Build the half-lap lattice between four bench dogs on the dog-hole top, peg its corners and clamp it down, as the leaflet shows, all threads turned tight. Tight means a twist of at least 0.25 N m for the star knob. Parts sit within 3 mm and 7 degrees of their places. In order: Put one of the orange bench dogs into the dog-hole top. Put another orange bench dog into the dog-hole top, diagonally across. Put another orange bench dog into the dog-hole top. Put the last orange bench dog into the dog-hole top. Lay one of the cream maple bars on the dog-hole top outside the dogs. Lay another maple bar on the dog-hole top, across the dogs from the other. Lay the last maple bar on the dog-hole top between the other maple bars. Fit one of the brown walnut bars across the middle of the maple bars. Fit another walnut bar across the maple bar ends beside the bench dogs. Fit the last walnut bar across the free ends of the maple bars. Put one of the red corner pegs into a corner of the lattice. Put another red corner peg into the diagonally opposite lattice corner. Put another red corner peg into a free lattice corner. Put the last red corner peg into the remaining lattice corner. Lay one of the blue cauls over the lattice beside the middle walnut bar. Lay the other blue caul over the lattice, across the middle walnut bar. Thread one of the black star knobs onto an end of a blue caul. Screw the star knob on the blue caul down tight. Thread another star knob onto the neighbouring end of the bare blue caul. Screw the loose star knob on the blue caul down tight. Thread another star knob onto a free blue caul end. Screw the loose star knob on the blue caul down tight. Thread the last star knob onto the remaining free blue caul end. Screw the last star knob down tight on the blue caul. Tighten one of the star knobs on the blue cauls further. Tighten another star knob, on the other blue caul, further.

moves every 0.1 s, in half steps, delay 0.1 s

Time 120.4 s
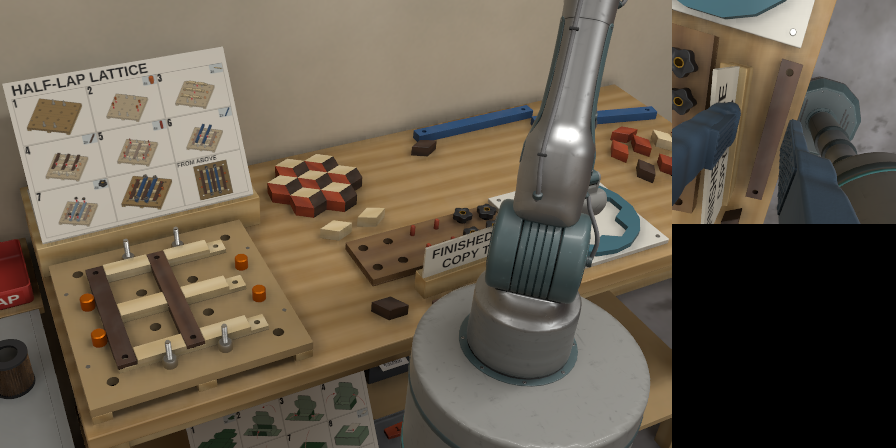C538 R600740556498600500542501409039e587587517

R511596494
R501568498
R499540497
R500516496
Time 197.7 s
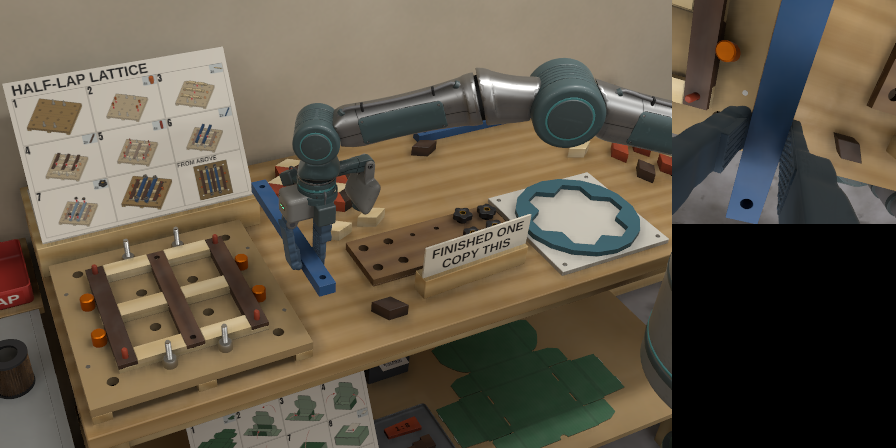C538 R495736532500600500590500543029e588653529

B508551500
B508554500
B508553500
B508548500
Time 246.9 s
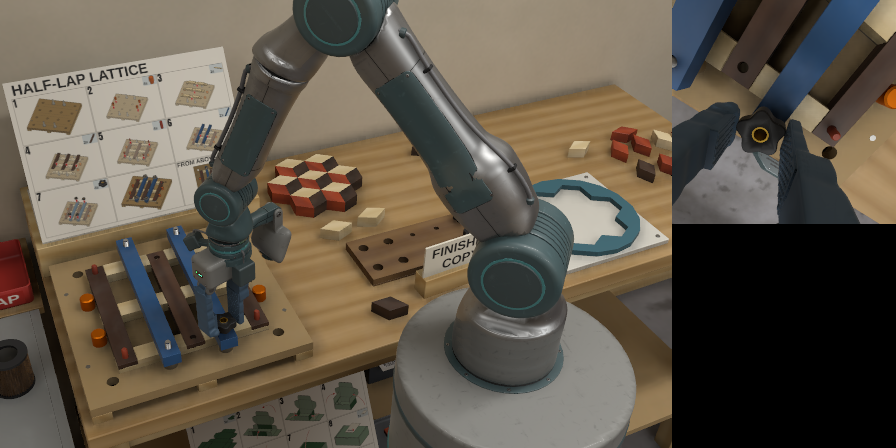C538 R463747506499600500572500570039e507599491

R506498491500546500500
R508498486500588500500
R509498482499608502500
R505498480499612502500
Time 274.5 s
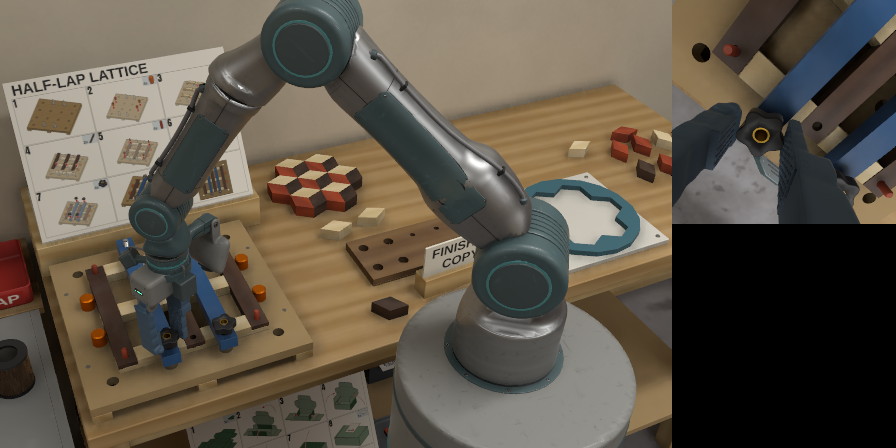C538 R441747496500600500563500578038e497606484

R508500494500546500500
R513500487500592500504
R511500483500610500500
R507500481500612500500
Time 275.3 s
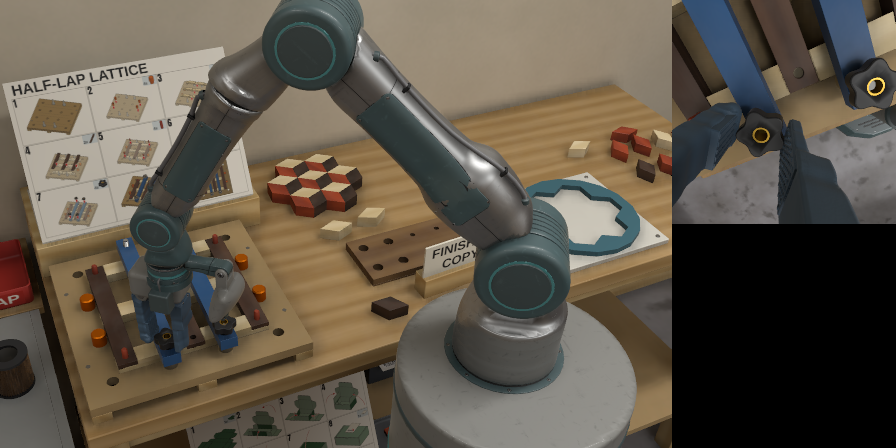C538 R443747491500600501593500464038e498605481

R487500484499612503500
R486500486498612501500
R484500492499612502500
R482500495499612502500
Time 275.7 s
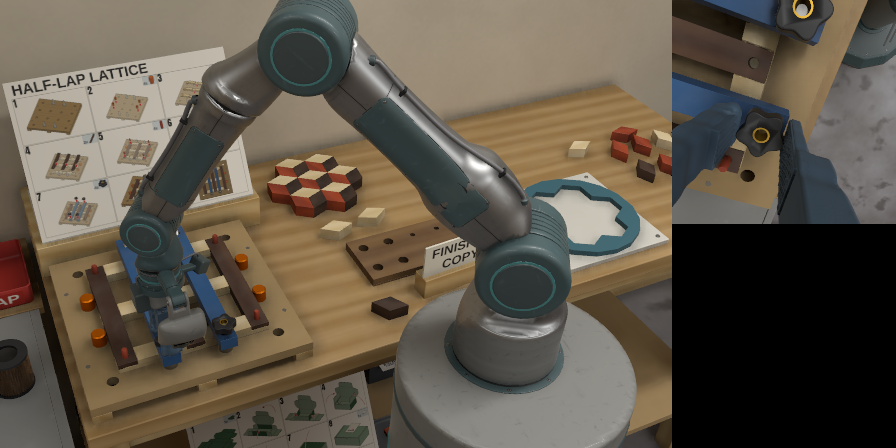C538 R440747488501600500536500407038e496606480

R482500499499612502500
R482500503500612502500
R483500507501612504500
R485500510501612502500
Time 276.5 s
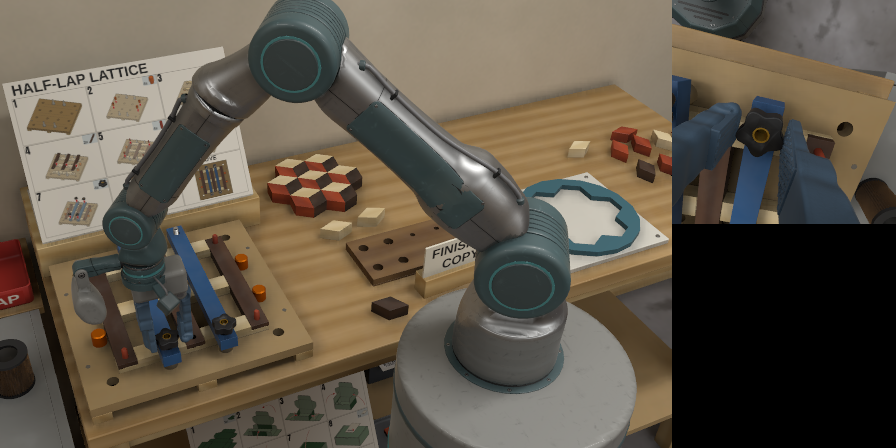C538 R434747491501600499407500463038e493610481

R503500519502612500500
R507500518502612500500
R510500516502612500500
R513500514502612499500
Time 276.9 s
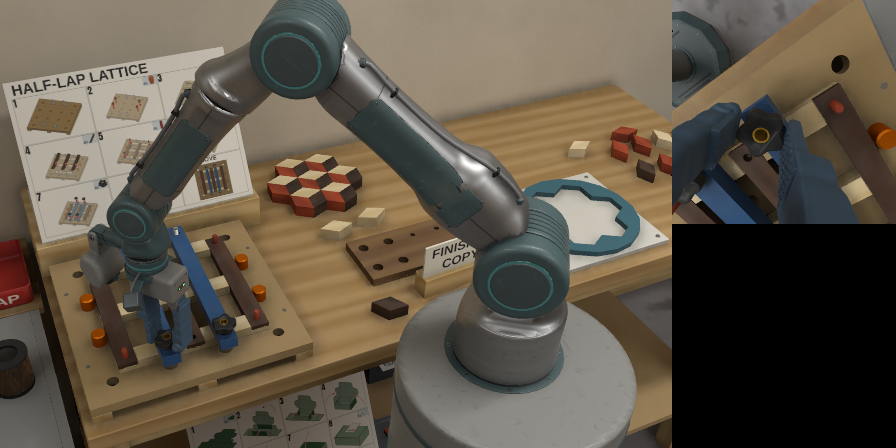C538 R434747495500600499415501552038e494610484

R516500511502612499500
R518500507501604498500
R511500504500566500500
R506500502500526500500
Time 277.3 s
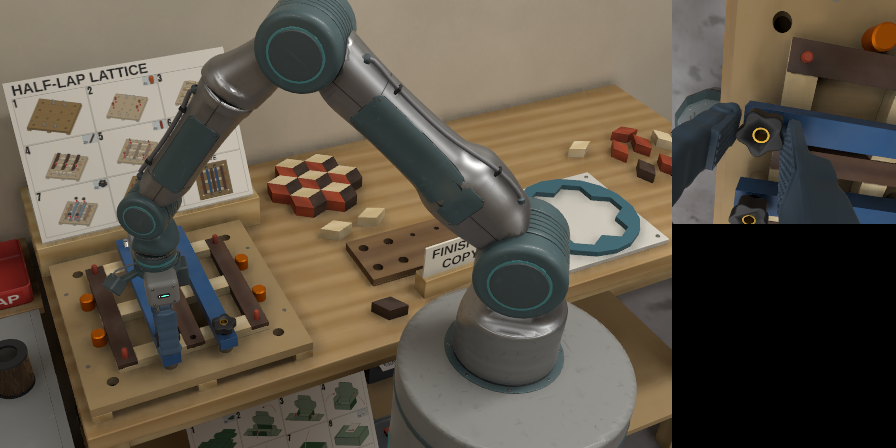C538 R437747497499600499475501597038e495609485

hold
hold
R502498500502500500510
R500496500502492500509
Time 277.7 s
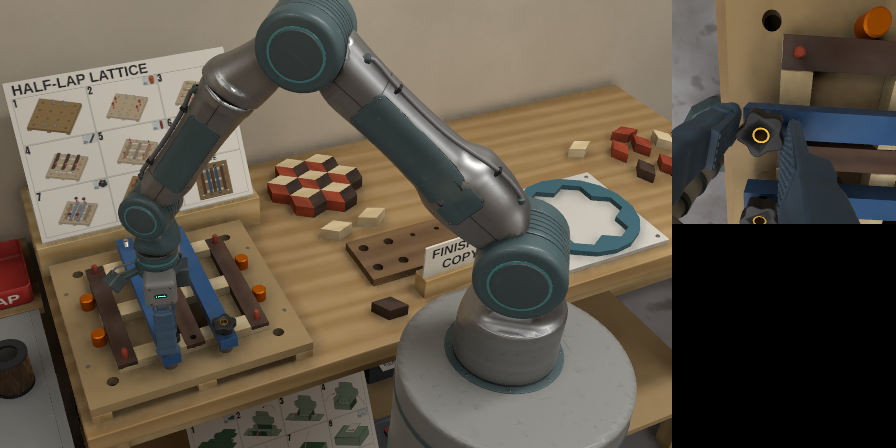C538 R437747497500600499479501598038e495608485

R492496498500454500500
R487496495500414500500
R486496491500394500500
R490496485500388500500
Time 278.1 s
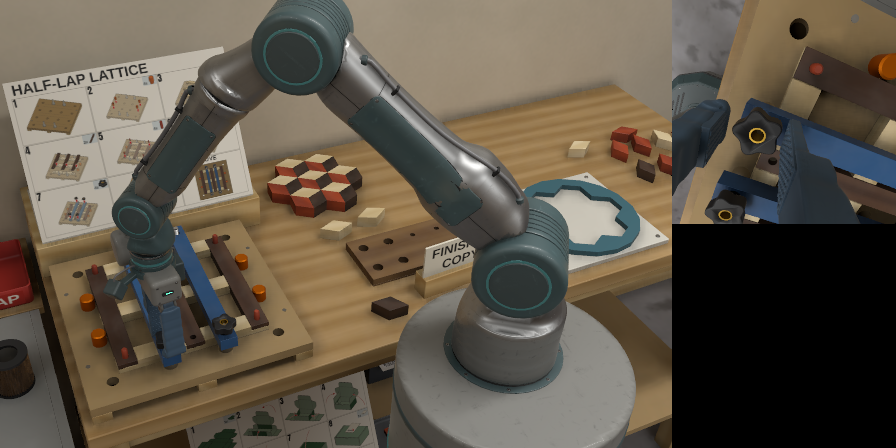C538 R435747497500600499440500580047e495609485

R492498482500388500500
R495498479501390502500
R499498478501390502500
R504496479500388500500
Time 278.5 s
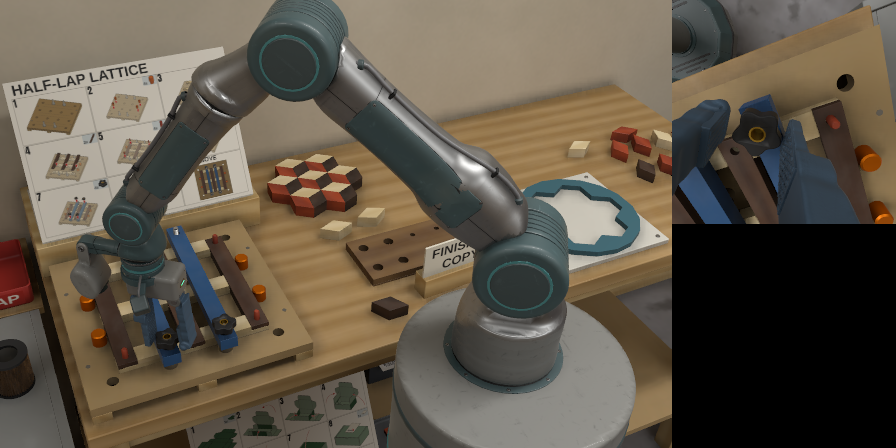C538 R433747493500600500400500510047e493610483

R508496480500388500500
R511496480500390500500
R515498481500390500500
R519498484500390500500
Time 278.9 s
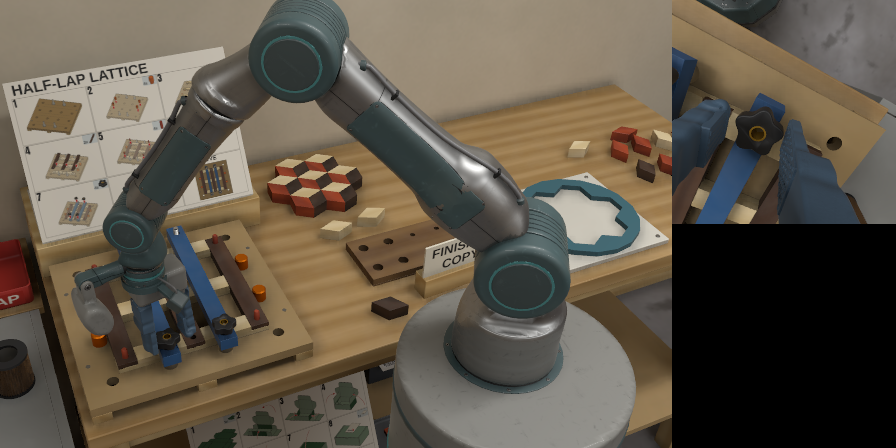C538 R434747489500600500426500433047e494609480

R520496490500388500500
R522496494500388500500
R525498498500390500500
R522498502500390498500
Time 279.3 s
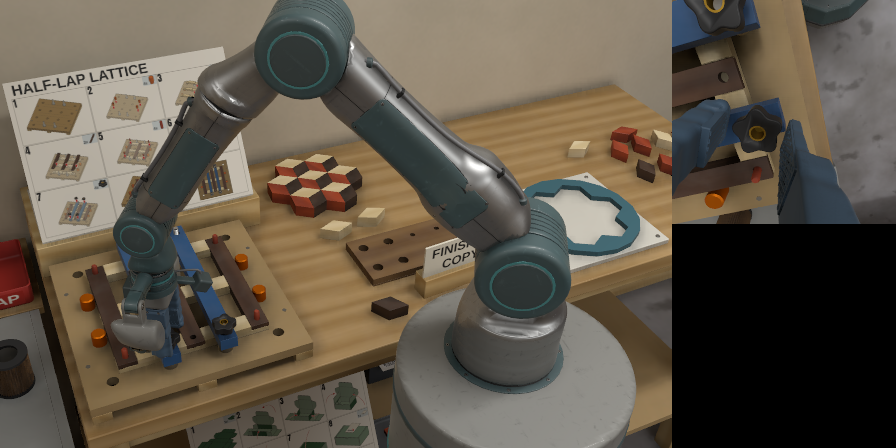C538 R438747487500600500500500400047e495607479

R521498506500388498500
R520498510500388500500
R519496515500390500500
R515496516500390500500
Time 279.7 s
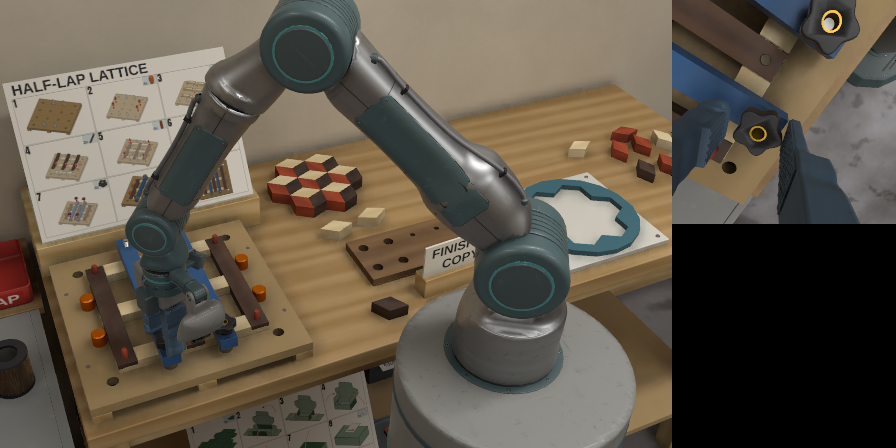C538 R442747488500600500566500425047e497606480

R510498517500388500500
R507498519503388501500
R502498520502390500500
R498496518500390500500
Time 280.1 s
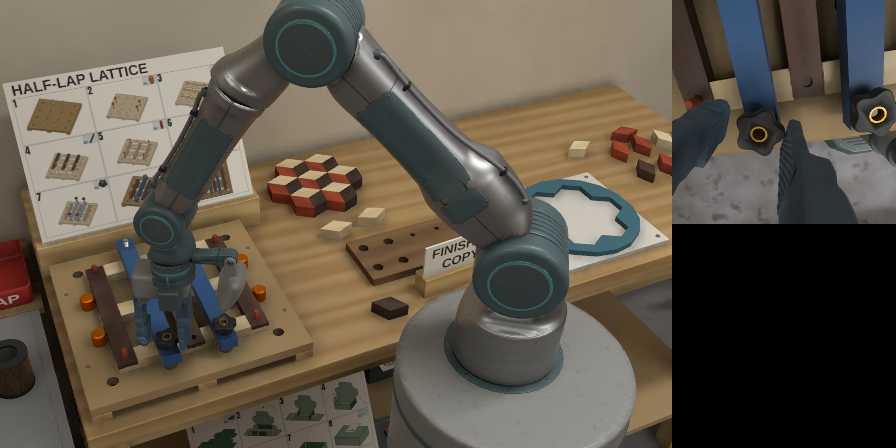C538 R444747492499600500600501498047e498605482

R493498517500388500500
R489498515502396501484
R493498507502436501500
R500496500500484500500
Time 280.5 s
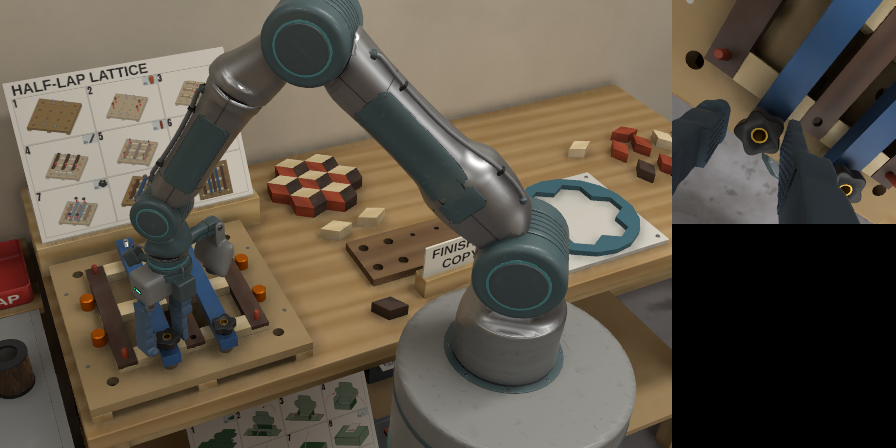C538 R442747496500600500570500571047e497606484

R506496492500542500500
R511496485501588502500
R509496481501610501500
R506496480500614500500
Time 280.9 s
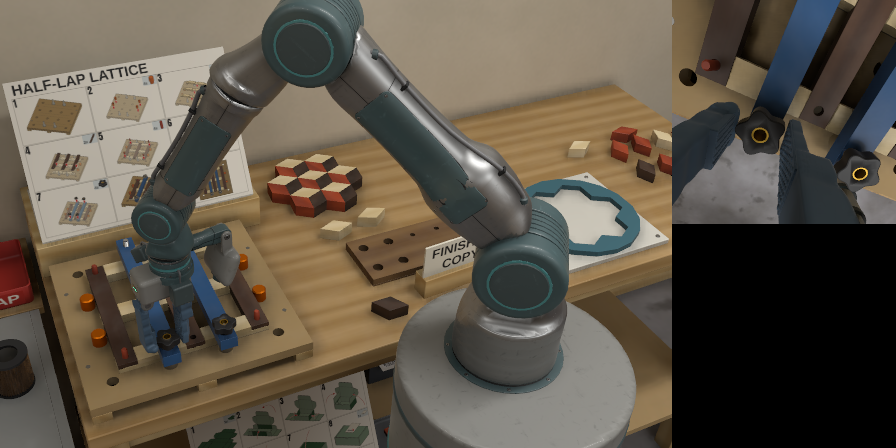C538 R443747495499600501589500545040e498606484

R503496480497612501500
R499496480498612502500
R495496480498612502500
R491496482499612502500
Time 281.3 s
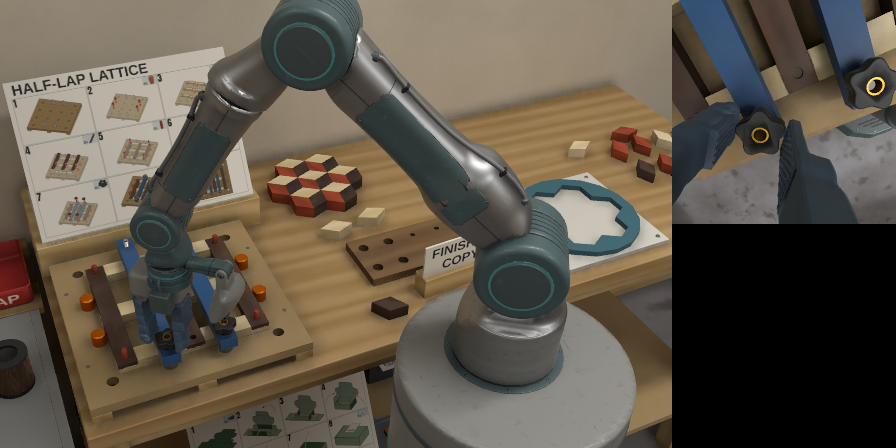C538 R443747491500600501593500464040e497605481

R488496486499612503500
R486496489498610504500
R483496492499610504500
R482496495501610503500
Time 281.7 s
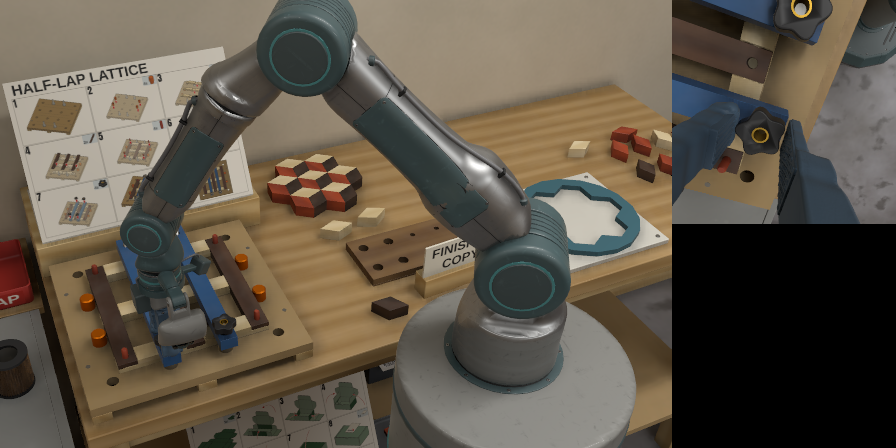C538 R441747488501600500545500411040e496606480

R484496500499612502500
R484496503500612502500
R485496506502610502500
R486496509501610502500
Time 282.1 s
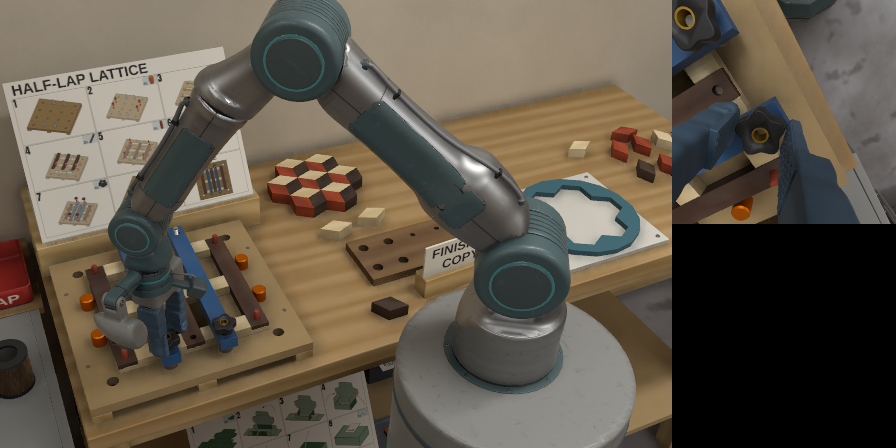C538 R436747488501600499455500411040e494608480

R490496514501612502500
R493496515501612501500
R496496517502610501500
R500496517502610501500
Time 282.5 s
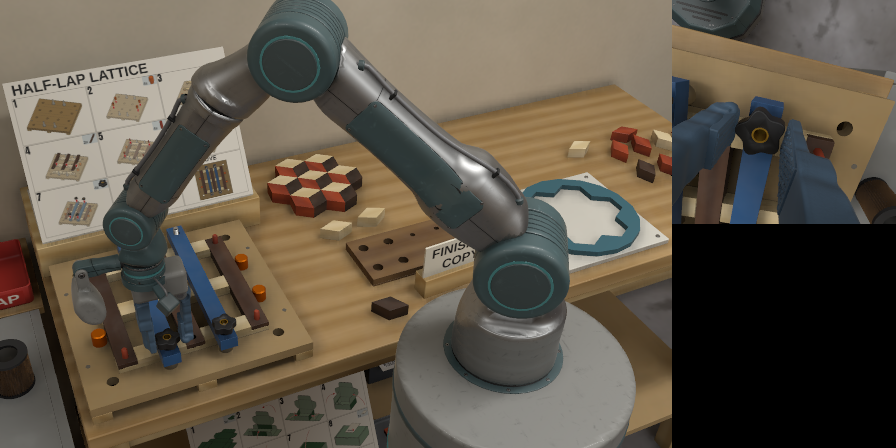C538 R434747491500600499407500463040e493610481

R505496517502610500500
R509496518502612500500
R512496516502612500500
R515496513502610499500
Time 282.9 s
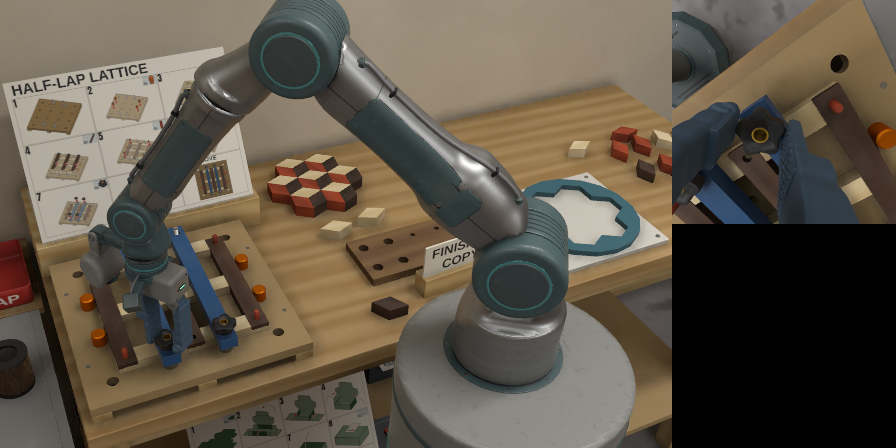C538 R434748495500600499415500553040e494610484

R517496509502610499500
R519496506501604498500
R512496502500566500500
R506496500
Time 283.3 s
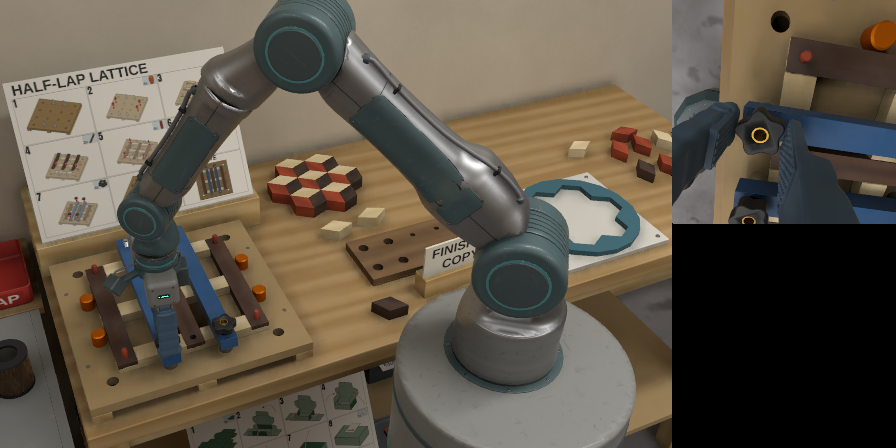C538 R437748497499600500476500597040e495608485

hold
R502496498500500500500
hold
R502496498500500500510
R502496498500500498507
R500496500500492498500
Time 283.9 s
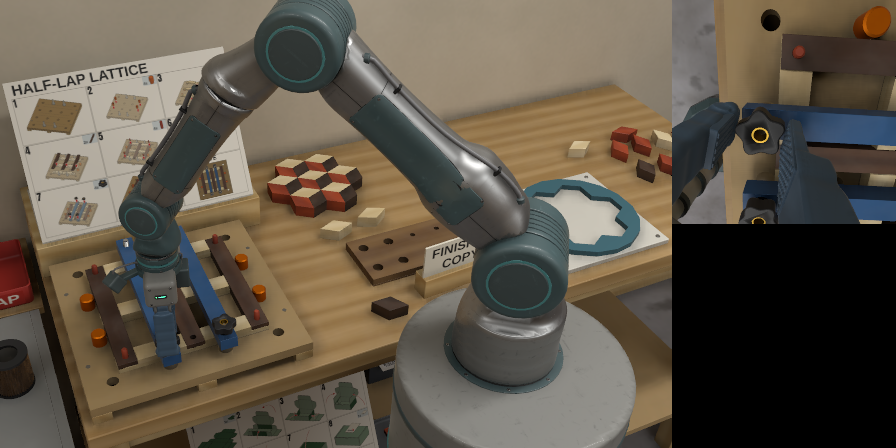C538 R437748497499600500479500598041e495608485

R495496497500454500500
R487496495500414500500
R484498490500394500500
R488498486500388500500
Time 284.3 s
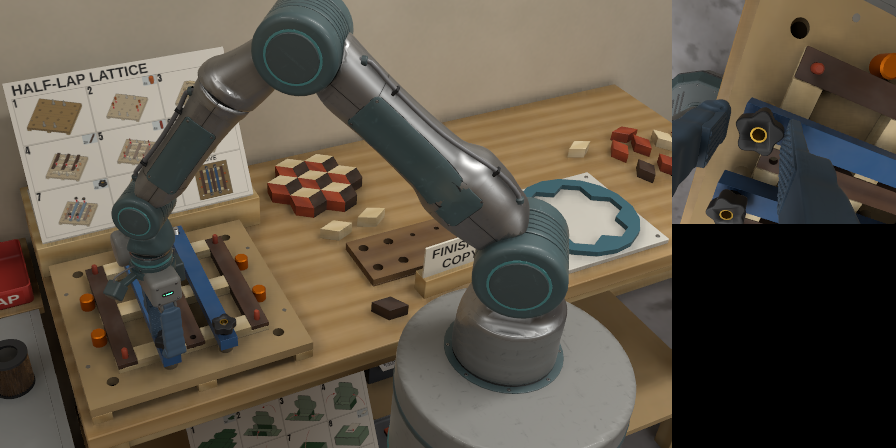C538 R435747497500600500440500580047e494609485

R492498482500388500500
R495496479500390500500
R499496478500390500500
R504496479500388500500
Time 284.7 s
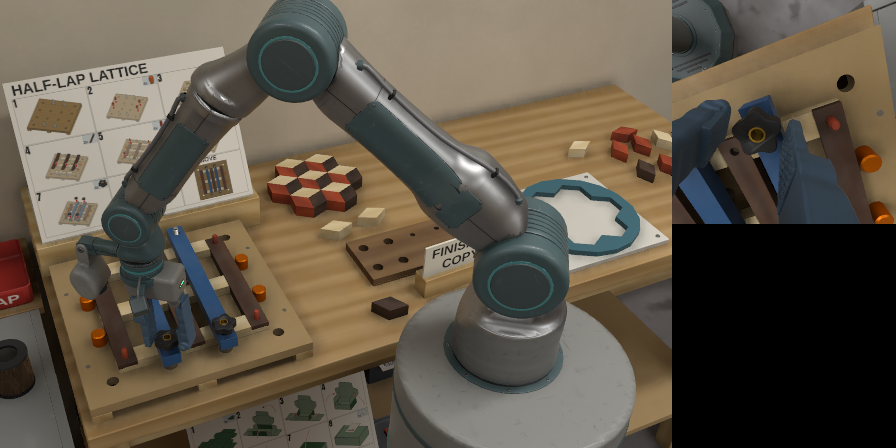C538 R433747493501600500400501510047e493610482

R510498480498388500500
R513498480498390500500
R515498482499390502500
R518496486500388500500
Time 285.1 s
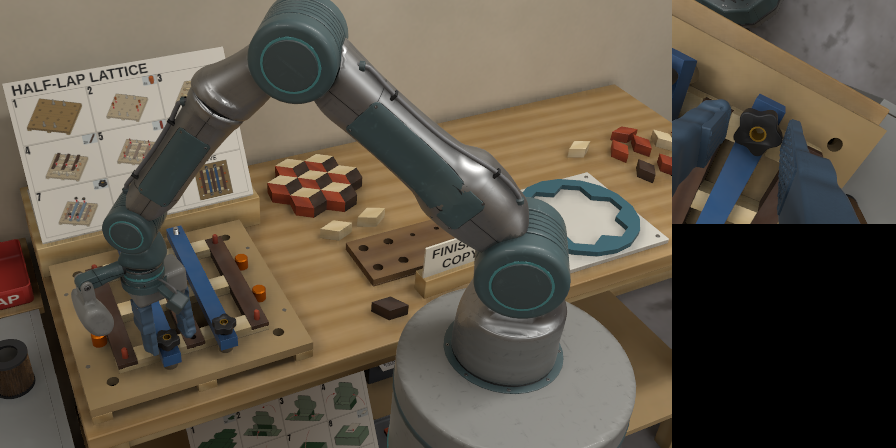C538 R434747489500600500426500433047e493609480

R520496490500388500500
R521496492500390500500
R524498496500390500500
R524498501500390500500
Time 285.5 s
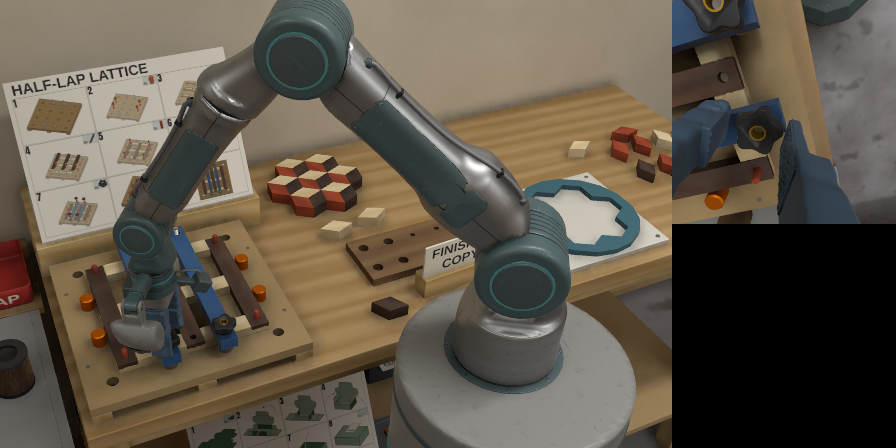C538 R438747487500600500489500401047e495607479

R523498506500388500500
R520496510500388500500
R517496514500390500500
R514498518501390499500
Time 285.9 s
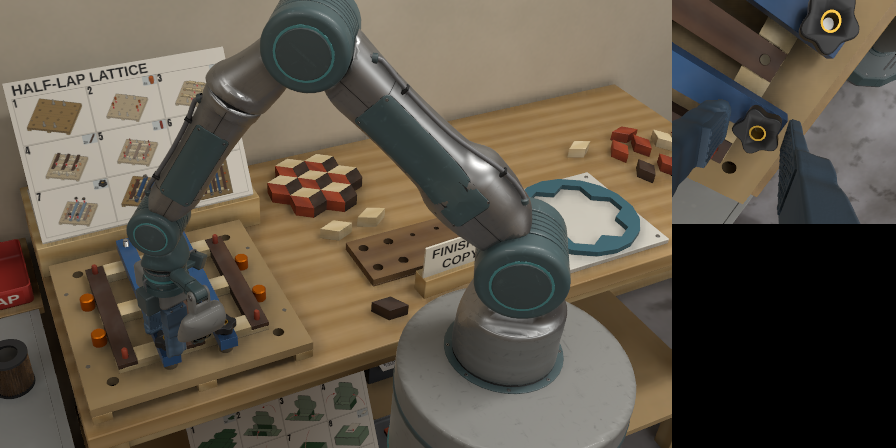C538 R442747489499600500573500432047e497605480

R512498519502388499500
R507498519500388500500
R503498520500390500500
R498498520502390500500
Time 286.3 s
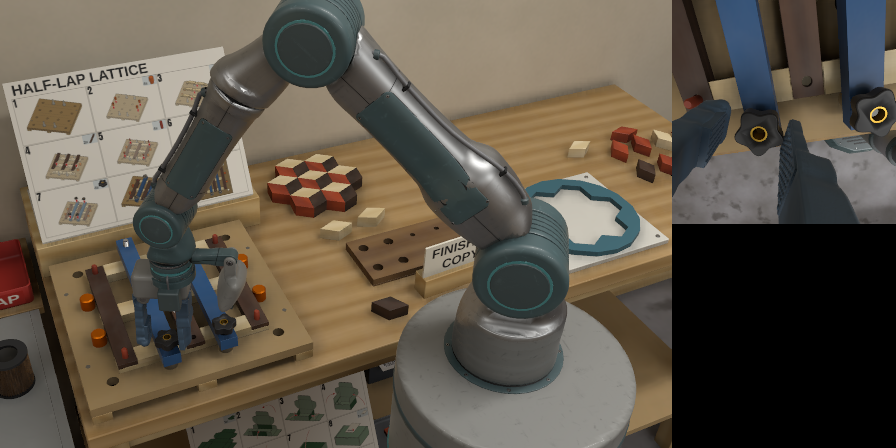C538 R444747493500600499600500508047e498605482

R493496517502388500500
R490496513500396500484
R494498505500436500500
R499498501501476501500
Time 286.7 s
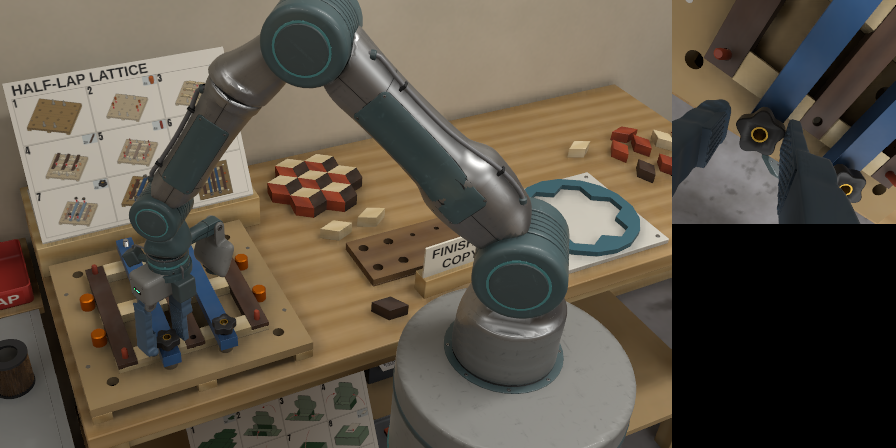C538 R442747496500600499566500575046e497606484

hold
R503496498500508500500
R509496493500548500500
R513496487500588500500
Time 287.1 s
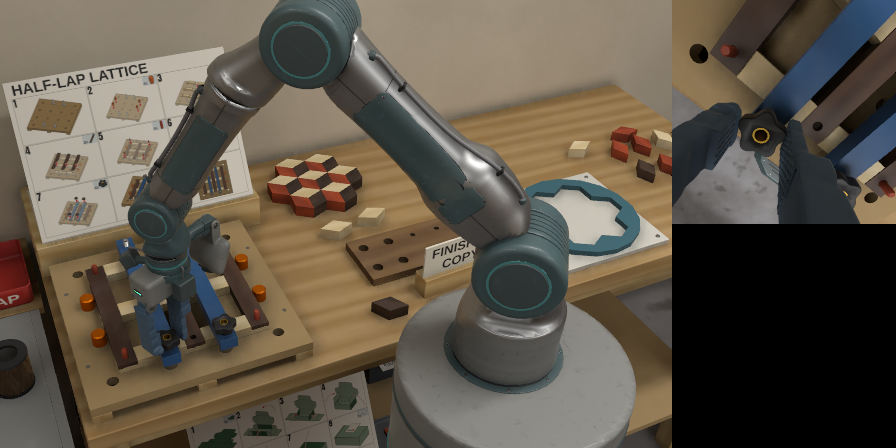C538 R441747496500600500567500574038e497607484

R511496483499608501500
R508496479499610502500
R503496480499612502500
R501496480498612502500
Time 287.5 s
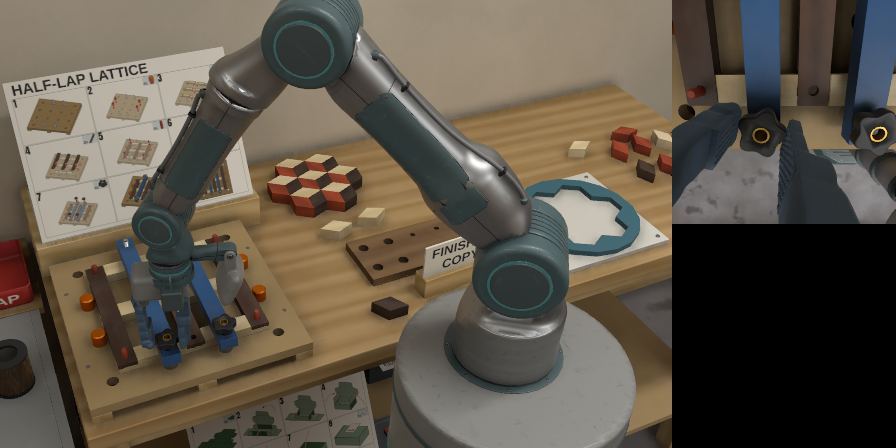C538 R443748493500600501600500504038e498606482

R497496480496610502500
R493496481497610503500
R489496483499612503500
R486496486498612501500
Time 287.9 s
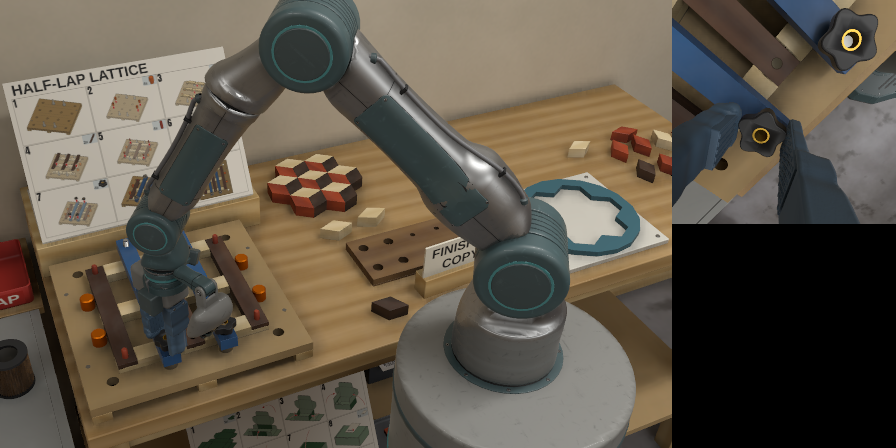C538 R442748489500600501570500429038e497606480

R485496490499610502500
R483496494499610502500
R482496497499610502500
R484496501500610502500
